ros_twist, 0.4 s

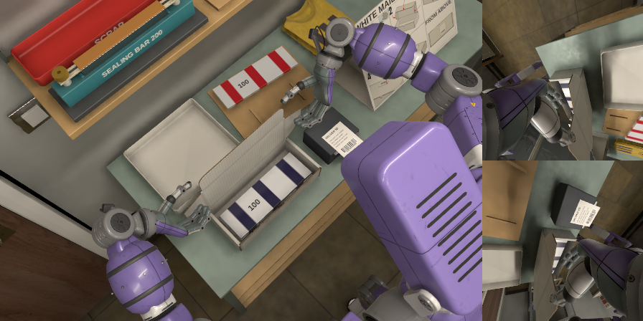R 548 -165 230, 16 96 -23, -56 -10 -82, 61, tips 15 9 125, 21 85 126, 4 85 125, -12 85 122. L 549 174 230, 15 -96 -23, 56 -11 82, 61, tips 15 -9 125, 21 -85 125, 4 -85 125, -12 -86 122. Base. Camera 184 260 1199, 34 -22 -92, -69 -72 -8

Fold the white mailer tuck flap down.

right_twist: {linear: {x: 0.008, y: 0.096, z: -0.004}, angular: {x: 0.15, y: -0.11, z: 0.33}}
right_gripper: {position: 0.061}
right_thumb: {thumb_x: 0.000, thumb_y: 0.000, thumb_z: 0.000}
right_index: {index_x: 0.000, index_y: 0.000, index_z: 0.000}
right_middle: {middle_x: 0.000, middle_y: 0.000, middle_z: 0.000}
right_ring: {ring_x: 0.000, ring_y: 0.000, ring_z: 0.000}
left_twist: {linear: {x: 0.009, y: -0.092, z: -0.002}, angular: {x: -0.15, y: -0.11, z: -0.33}}
left_gripper: {position: 0.061}
left_thumb: {thumb_x: 0.000, thumb_y: 0.000, thumb_z: 0.000}
left_index: {index_x: 0.000, index_y: 0.000, index_z: 0.000}
left_middle: {middle_x: 0.000, middle_y: 0.000, middle_z: 0.000}
left_ring: {ring_x: 0.000, ring_y: 0.000, ring_z: 0.000}
cmd_vel: {linear: {x: 0.000, y: 0.000}, angular: {z: 0.000}}
